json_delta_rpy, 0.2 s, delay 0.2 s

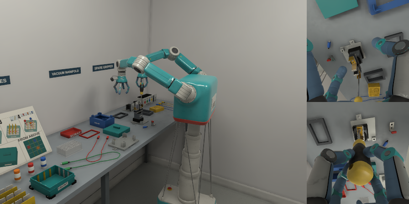R 470 -29 1149, 2 0 -100, -49 87 -1, 22, tips 0 -15 123, 20 0 122, 0 21 122, -18 0 122. L 551 157 1129, 0 0 -100, 94 35 0, 60, tips 0 37 123, 95 0 110, 0 -36 123, -93 0 111. Base. Camera -329 1670 1549, 36 -89 -27, -92 -39 4

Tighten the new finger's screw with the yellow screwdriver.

{"right": {"position": {"x": -0.1, "y": 0.6, "z": 0.0}, "rotation": {"roll": 0.0, "pitch": -0.1, "yaw": -1.2}, "grip": 0.06, "index": {"index_x": 0.0, "index_y": 0.0, "index_z": -1.0}}, "left": {"grip": 0.48}}
